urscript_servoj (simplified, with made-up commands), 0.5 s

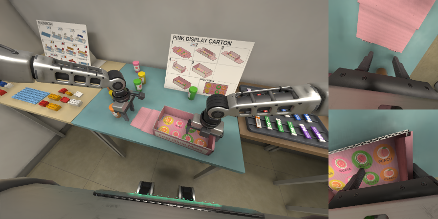R joints 85 38 -115 116 73 -67 100, 343 -134 15, -1 -1 -100, -29 -96 1, 109. L joints 94 44 -123 101 87 -60 -41, 424 221 23, -1 1 -100, -99 15 1, 55. Torso joints 419. Base. Head 6 52. Camera 113 7 485, 61 6 -79, 10 -99 0
right: servoj([1.4820, 0.6603, -2.0098, 2.0275, 1.2814, -1.1762, 1.7386])
right: rq_move(2)
left: servoj([1.6409, 0.7708, -2.1478, 1.7680, 1.5193, -1.0522, -0.7221])
left: rq_move(127)
set_torso([0.419])
set_base([0.000, 0.000, 0.0000])
set_head([0.1033, 0.9087])

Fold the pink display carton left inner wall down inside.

right: servoj([1.4702, 0.6307, -2.0204, 1.9915, 1.2902, -1.1919, 1.7363])
right: rq_move(0)
left: servoj([1.6061, 0.7488, -2.1505, 1.7753, 1.4826, -1.0318, -0.6674])
